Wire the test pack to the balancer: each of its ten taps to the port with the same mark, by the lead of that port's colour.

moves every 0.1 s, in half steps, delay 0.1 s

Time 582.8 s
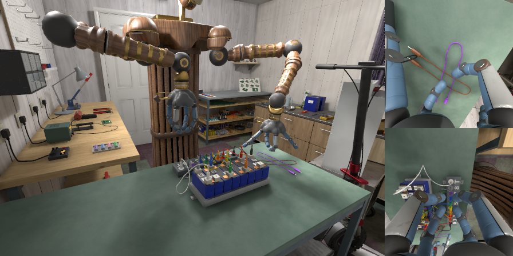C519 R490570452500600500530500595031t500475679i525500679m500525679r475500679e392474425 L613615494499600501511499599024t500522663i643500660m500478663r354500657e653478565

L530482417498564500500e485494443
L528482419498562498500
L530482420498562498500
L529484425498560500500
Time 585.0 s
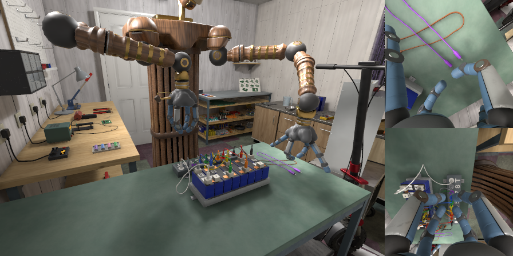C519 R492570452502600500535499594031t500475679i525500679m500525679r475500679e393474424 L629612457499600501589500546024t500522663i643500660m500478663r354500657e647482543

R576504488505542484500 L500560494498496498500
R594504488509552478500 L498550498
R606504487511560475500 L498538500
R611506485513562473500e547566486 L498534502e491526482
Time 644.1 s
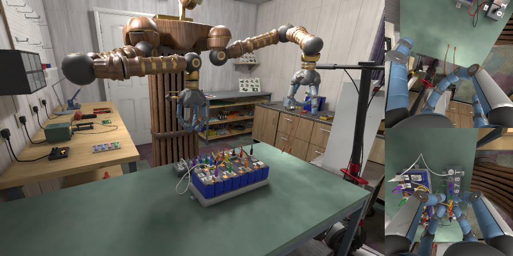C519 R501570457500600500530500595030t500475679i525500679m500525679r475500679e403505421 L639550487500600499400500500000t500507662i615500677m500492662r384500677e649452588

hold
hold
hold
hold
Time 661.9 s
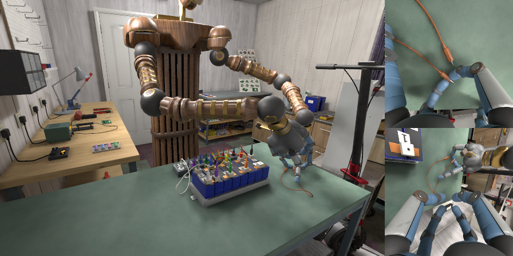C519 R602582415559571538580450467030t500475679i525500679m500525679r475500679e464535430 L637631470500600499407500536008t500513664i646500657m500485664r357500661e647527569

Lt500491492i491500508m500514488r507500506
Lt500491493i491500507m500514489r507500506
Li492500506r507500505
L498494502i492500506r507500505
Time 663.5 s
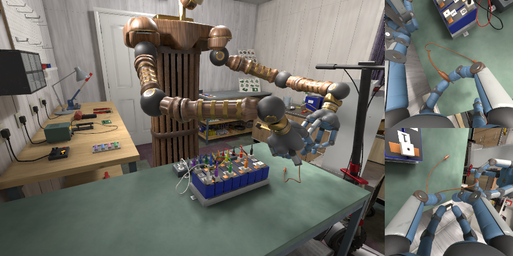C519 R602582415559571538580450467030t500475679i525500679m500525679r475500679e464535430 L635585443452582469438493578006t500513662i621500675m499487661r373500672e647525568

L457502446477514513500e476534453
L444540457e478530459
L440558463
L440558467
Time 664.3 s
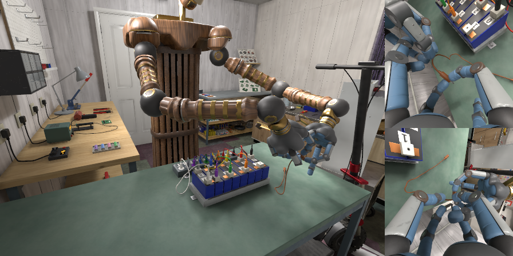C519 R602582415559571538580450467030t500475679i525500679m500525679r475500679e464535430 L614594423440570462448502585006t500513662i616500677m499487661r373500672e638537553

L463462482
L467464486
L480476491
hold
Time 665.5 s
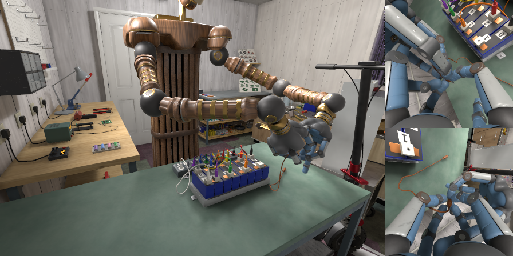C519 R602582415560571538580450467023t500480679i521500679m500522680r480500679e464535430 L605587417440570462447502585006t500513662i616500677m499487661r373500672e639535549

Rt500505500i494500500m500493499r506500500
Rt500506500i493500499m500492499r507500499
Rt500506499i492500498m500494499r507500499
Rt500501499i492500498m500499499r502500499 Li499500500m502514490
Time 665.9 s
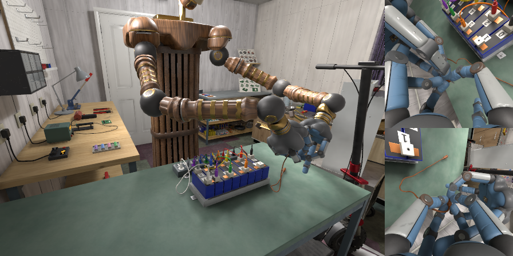C519 R602581415560571538580450467011t500485679i517500680m500516680r486500680e464535430 L605587417440570461447502585006t500513662i616500677m499487661r373500672e638535549

Rt500504497i492500496m500493496r507500496
Rt500511493i482499489m500482489r517500489
Rt500518489i473499482m500473483r527500482
Rt500520488i470499480m500470481r530500480
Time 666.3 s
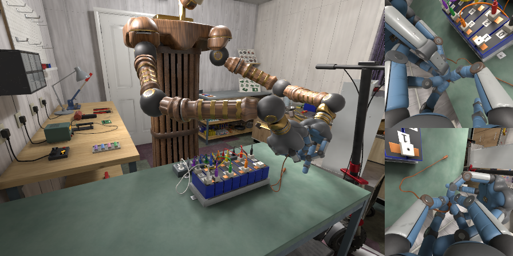C519 R602581415560571538580450467008t500487679i515501680m500515679r487500680e464535430 L605587417440570461447502585006t500513662i615500677m499487661r373500672e638535549

Rm500471481
hold
Rr528501481
hold
Lt500495496m501508495r499500499
Lt500499500m500501500r499500500
Lt500501500m500499500
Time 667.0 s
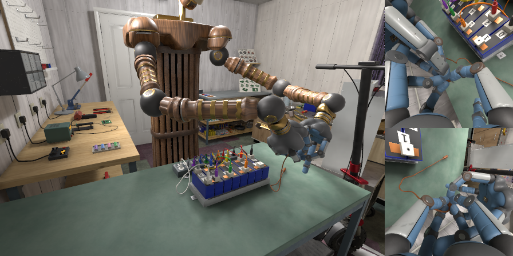C519 R602582415560571538580450467006t500488678i515500680m500514679r489500679e464535430 L605587417440570461447502585006t500513662i615500677m499487661r373500673e639535549

Lt500502499m500499499r498500499
Lt500502499m500498499
Lt500502499m500498499r501500501
Lt500507500i512500494m501493500r494500496
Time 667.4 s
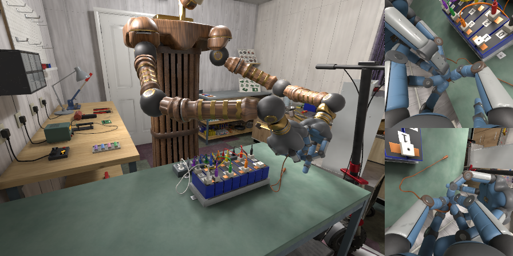C519 R602582415559571538580450467006t500488678i515500680m500514679r489500679e464535430 L605587417440570461447502585011t500515662i615500677m499485662r372500672e639535549

Lt500507500i520500489m501492501r491500493
Rt500514492i477499485m500478486r522501486 Lt500507501i520500488m502492502r492500494
Rt500513492i478499486m500479487r521501487 Lt500502501i519500487r488500491
Rt500515491i475499484m500477485r523501485 L498500502t500499500i519500486m500500501r488500490
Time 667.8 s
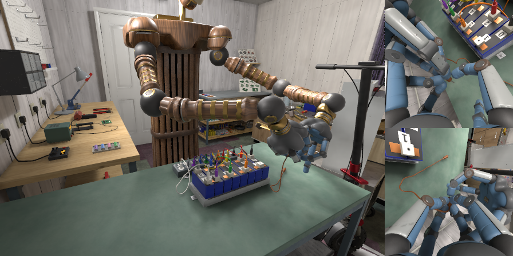C519 R602582415559571538580450467006t500488678i515500680m500514679r489500679e464535430 L606587417440571462447502585025t500523662i626500672m500478662r368500669e639535549

Rt500517490i473499482m500474483r526501483 L502504506i521500485r490500492
Rt500519488i470499480m500472481r528501480 L508508508t500499500i521500484
L510510508r495500496
L517514511i516500486m500501500r495500496
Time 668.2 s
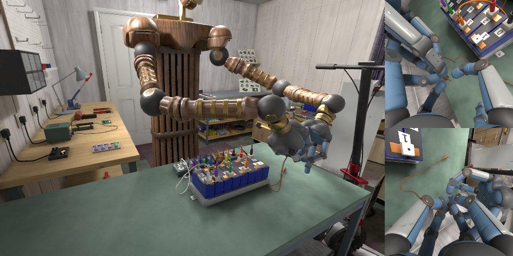C519 R602581415559571538581451467006t500488679i515500680m500514679r489500679e464535430 L607589418441571462447502585025t500522663i637500665m500477663r361500664e638536550

L527526519i516500484r495500496e496510506
Rt500517490i473499482m499474483r526501483 L541522528r495500495e501506512
Rt500513492i478499486m499479487r520501487 L554494536i499500500e509496520
L564462541i495500505e517482523
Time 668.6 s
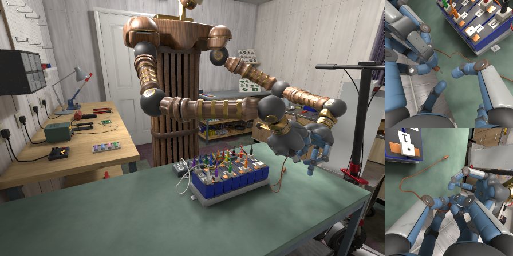C519 R602582415559571538580450467006t500488679i515500680m500514679r489500679e464535430 L613594422440571462447502585024t500522663i653500651m500478663r357500660e639537553

L564436543i495500506r497500497e521468523
Rr521501487 L564422543r497500497e523460521
L562420541i500500499r497500497e521458517
L562420541i499500500r497500497e519460515
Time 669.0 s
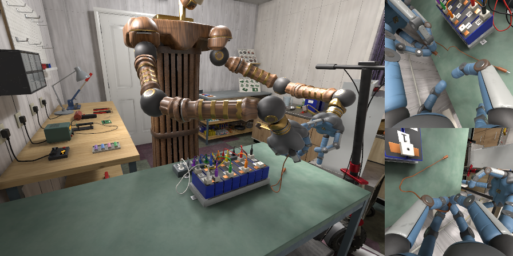C519 R603582415559571538580450467007t500487679i515500680m500514679r488500679e464535430 L628582432441570461447502585024t500522663i646500657m500478663r359500662e644531561

L562422543i500500501r497500497e519458515
L552438542496508494500r497500497e517462513
L530468537487522483500r497500497
L507496532481536471500r497500497
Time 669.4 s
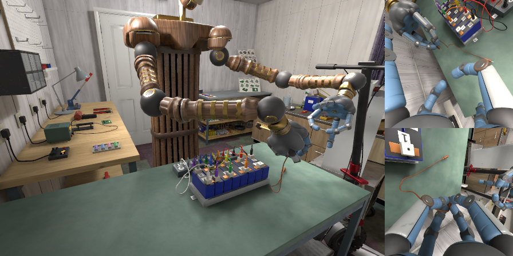C519 R603582415559571538580450467007t500487679i515500680m500514679r488500679e464535430 L641566441441571461449505586024t500522663i646500657m500478663r361500664e648522567

L493512524476544465500
L483522519476550463500r495500496
L479530519478552463500r494500495e500498498
L477534519478552463500e500498502
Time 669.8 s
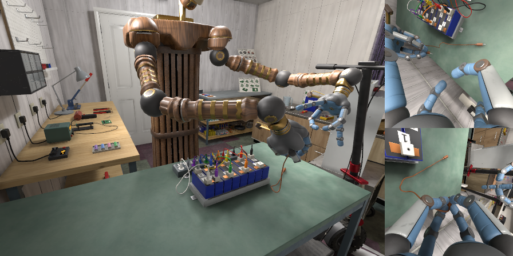C519 R602582415559571538580450467007t500487679i515500680m500514679r488500679e464535430 L642569447449579467483529594024t500522663i646500657m500478663r363500665e648523571

L477534521480554465500r495500496e498504502
L475534521482556467500r495500496e498504498
L475536519484556467500r495500496e500502496
L477536519485558469500r496500497e500500494
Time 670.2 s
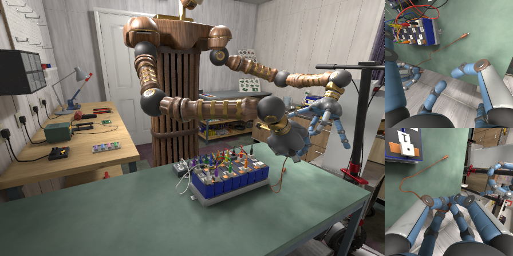C519 R602582415559571538580450467007t500487679i515500680m500514679r488500679e464535430 L638577451459587473532541586024t500522663i646500657m500478663r358500661e648523573

L477534519487560471500e500498492
L477534519489560471500e500496490
L477536519491560470500e499498488
L477534519493560472500e501494486
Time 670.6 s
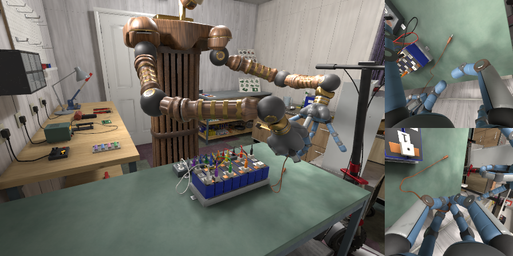C519 R602582415559571538580450467007t500487679i515500680m500514679r488500679e464535430 L633586455470593480575536556024t500522663i646500657m500478663r355500658e649523574

L477534519495560474500e501492484
L477536519497562476500e501490480
L477536519499564476500e501488478
L475534519501564478500e501486474
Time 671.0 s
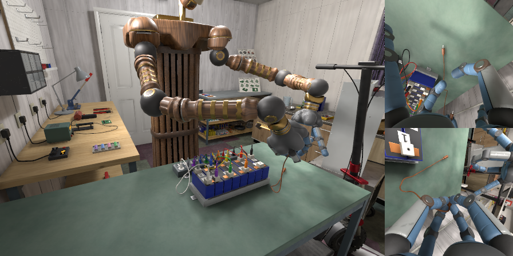C519 R602582415559571538580450467007t500487679i515500680m500514679r488500679e464535430 L629594460482598488597520513024t500522663i646500657m500478663r355500659e649521573

L475534519503562480500e501484472
L477534519503560482500
L481530517505552484500
L485522513505542488500
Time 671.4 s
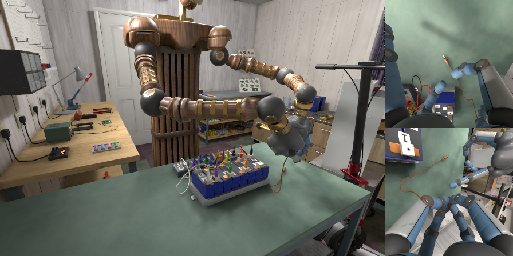C519 R602582415559571538580450467007t500487679i515500680m500514679r488500679e464535430 L625603464493600496594505465024t500522663i646500657m500478663r355500659e650518569

L488514511504530492500
L490508506502516494500
L494502504502506498500
hold
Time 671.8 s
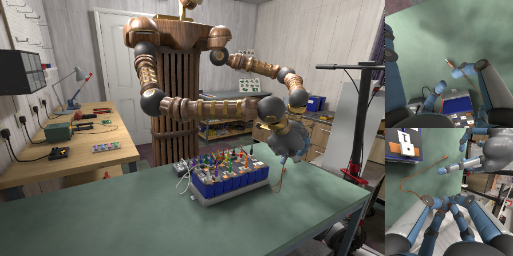C519 R602582415559571538580450467007t500487679i515500680m500514679r488500679e464535430 L623607466500600499583500444024t500522663i646500657m500478663r355500659e649516566

hold
L498498500
L498512500
L496538498498502498500
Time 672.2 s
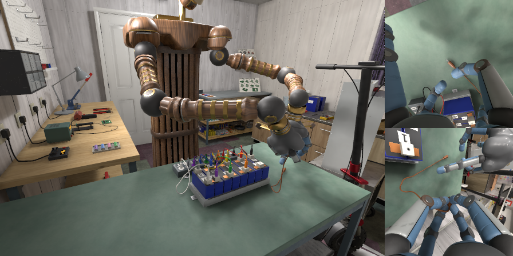C519 R602582415559571538580450467007t500487679i515500680m500514679r488500679e464535430 L623607466500600500582500443024t500522663i646500657m500478663r355500659e649516565

L496560498
L498568500500502500500e487532485
L498562500
Rt500513493m500480488 L498554500
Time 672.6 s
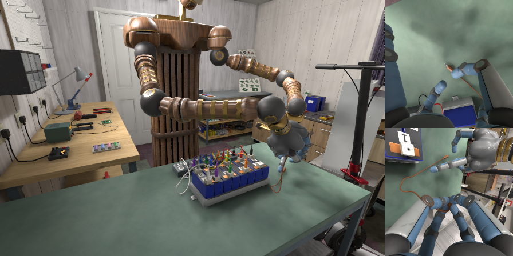C519 R602582415559571538580450467007t500487679i515500680m500514679r488500679e464535430 L623619466500600500581500442024t500522663i646500657m500478663r355500659e648522564

L498540500
L496528500
L496520500
L498516502
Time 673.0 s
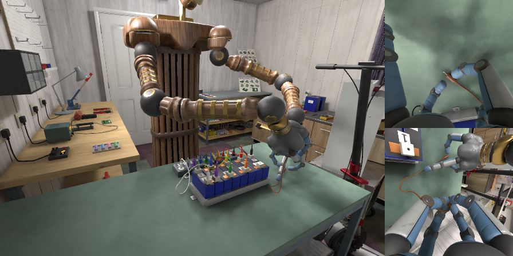C519 R602582415559571538580450467007t500487679i515500680m500514679r488500679e464535430 L623629465500600500581500442024t500522663i646500657m500478663r355500659e645527563

L498510502
L498504502
hold
hold
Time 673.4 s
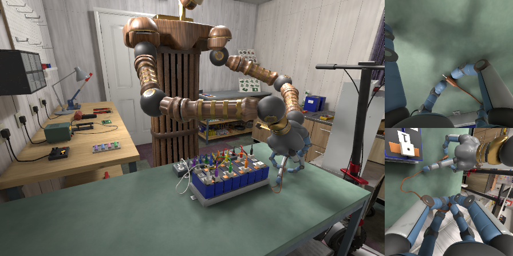C519 R602582415559571538580450467007t500487679i515500680m500514679r488500679e464535430 L623632465500600500581500442024t500522663i646500657m500478663r355500659e645529563

Lt500495500m500505500
L498498502
Lt500495500
Lt500495500m500505500
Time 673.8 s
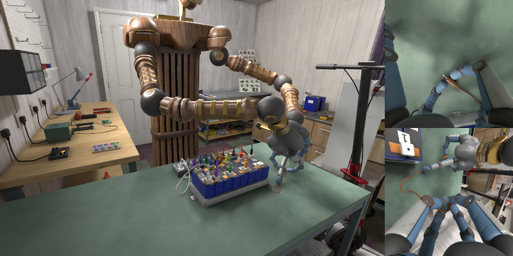C519 R602582415559571538580450467007t500487679i515500680m500514679r488500679e464535430 L623632466500600500581500442016t500518663i646500657m500482663r355500659e645529563

Lt500495500m500505500
Lt500495500
Lt500498499m500503498
Lt500494496i495500505m500509494r502500502
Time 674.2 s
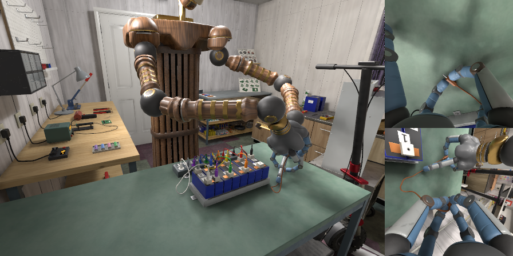C519 R602582415559571538580450467007t500487679i515500680m500514679r488500679e464535430 L623631466500600500581500442008t500513663i646500657m500485663r355500659e645529563

Lt500490493i493500506m500515489r506500505
Lt500489492i492500506m500517488r510500508
Li492500506r509500507
Li492500506
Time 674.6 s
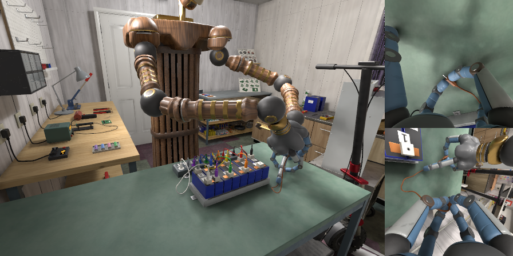C519 R602582415559571538580450467007t500487679i515500680m500514679r488500679e464535430 L623632465500600499581500442006t500512663i639500663m500486662r359500662e645529563

Li492500506r508500506
Li492500506r508500506
R496496502500502502500 L498498502
R490488508504510510500 L498476502i492500505r508500506
R485480515509520520500 L496450502i492500505r508500506
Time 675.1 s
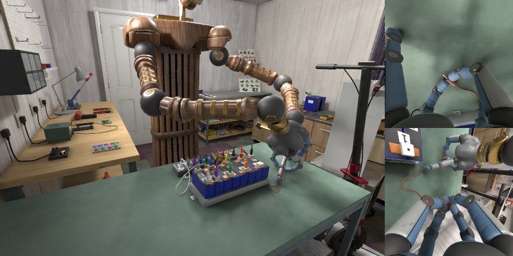C519 R602582415559571538580451467007t500487679i515500680m500514679r488500679e464535430 L623631466500600500581500442006t500512663i635500666m500487663r361500664e645528563

R477468521513532531500t499514492i476500485m500479487r522501486 L496428504498502502500i492500505r508500505
R473460525516542539500t499516490i473500482m500476485r525501483e503448480 L494416506494506506500i492500505r508500505e517462519
R471460527514546541500t499518489i471500480m500473483r528501481e507442480 L492400510489508517500i491500505e518462541
R471460529514550541500t499519488i470499479m500472481r529501480e513444483 L491388514485510523500i494500503r507500504e517470561
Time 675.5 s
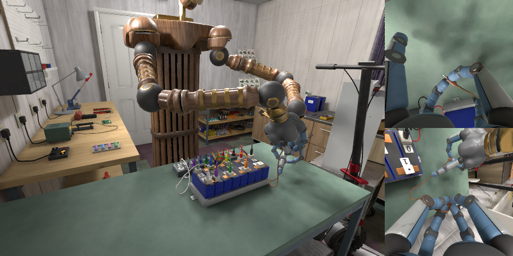C519 R598576419551580532578473444006t500488679i515500680m500514679r488500679e462528426 L622617466498600497580500440006t500512663i625500673m500487663r372500671e648522567

R473464529512552539500t499518488e517446487 L489382519481512525500e513478569
R473468527510552538500e524448491 L485382521481512527500i497500501e509484570
R473476525508554536500e528452495 L479384525481512527500i497500501r503500501e505488568
R475482525504556536500 L472388533481512525500
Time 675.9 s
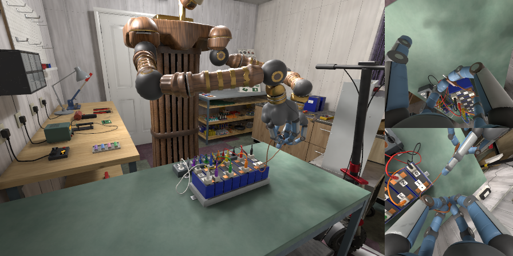C519 R592569425535591521555499416006t500488678i514500680m500514679r488500679e463516423 L619592469480597485574505433006t500512663i619500676m500487663r378500675e651516583

R471490529502556534500 L462394544479512523500i498500501r502500501
R468498534499556532500 L454404554479510523500r504500501
R466512534495558530500e530478505 L443418567479510525500e478532587
R469524531493558528500e534484508 L433434575477512525500e468542594
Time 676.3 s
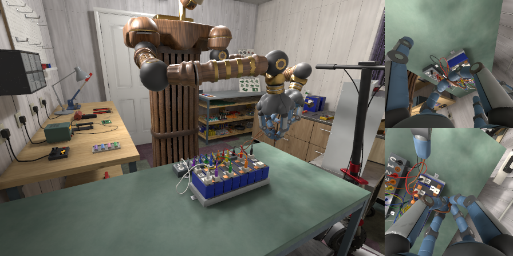C519 R585567430518598511513508401006t500488678i514500680m500514679r489500679e468509422 L611569478463589472568505427006t500512663i616500677m500487663r381500676e649516601

R473534527493552524500e533498510 L432450577477510523500e456554594
R477544521493544518500e529508513 L435462573481508523500e452558584
R485552513494524510500 L447474559485508519500e457548562
R492552504 L460484540489506513500
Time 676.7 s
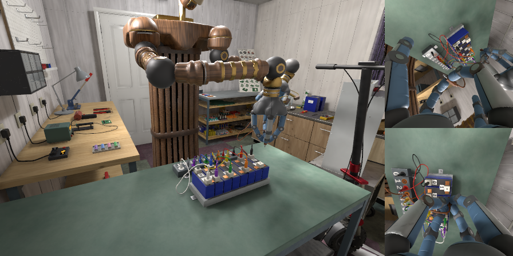C519 R579575436502600501472501404006t500488678i514500680m500514679r489500679e473508424 L597556494448576461562502421006t500512663i615500677m500487663r384500676e640526623

R496532500t499516491i473499482m499475484r525501483 L477490519
R498508500500500500500t499512493i478499486m499480488r521501487 L490496506
Rt499512493
Rt499513493 L498500502500502502500
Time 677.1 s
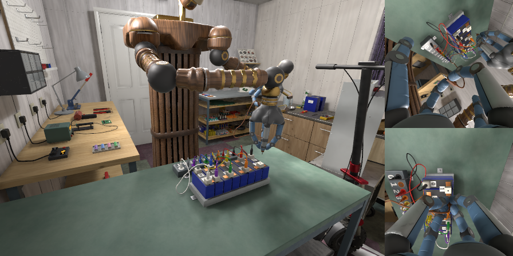C519 R578583436500600500469500405006t500488679i515500680m500514679r488500679e474511425 L591554499443571458560501420006t500512663i615500677m500487663r384500676e635531629

Rt499513493
R496498502t499513493
L496498500
hold
